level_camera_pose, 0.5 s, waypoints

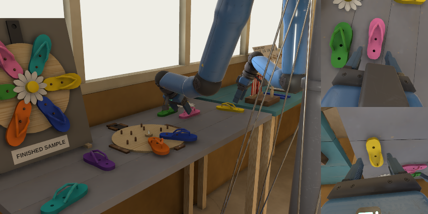R 402 394 1581, -29 94 18, -52 0 -85, 69. L 104 418 1466, 42 76 50, 77 0 -64, 69. Base. Camera 461, 0 27 96, 100 1 0
R600598645471594518448500415069 L526604616542576550577500436069 B500500500

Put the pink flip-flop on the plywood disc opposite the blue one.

L529610620541576550577500437029 B499501500
